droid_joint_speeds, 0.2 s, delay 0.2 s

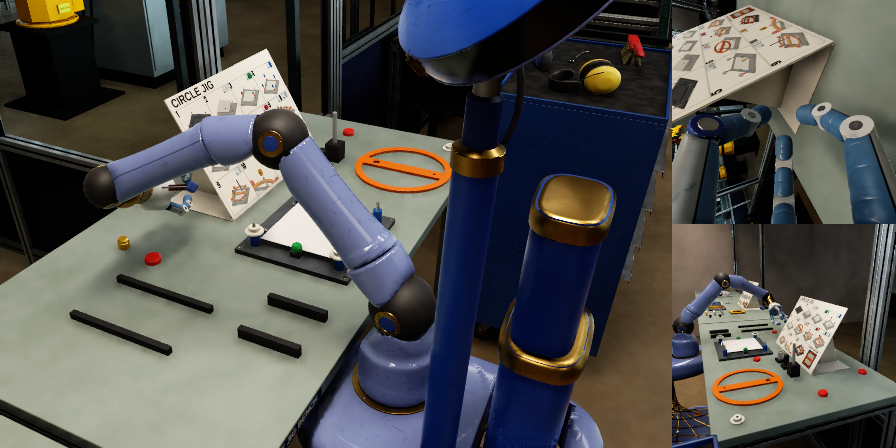R joints 7 37 25 82 -75 89 -42, 609 -129 109, 12 -87 -48, 27 49 -83, 28, tips 0 -22 147, 19 11 147, -19 11 147. Torso joints 377. Base. Camera -189 770 747, 37 -76 -53, -90 -44 0

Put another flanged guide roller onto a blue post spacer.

[-0.12, 0.20, -0.31, -0.03, -0.43, 0.25, -0.42, 0.80, 0.000, 0.000, 0.000, 0.000, 0.000, 0.000, 0.000, 0.000, 0.000, 0.000, 0.000, 0.000, 0.00]
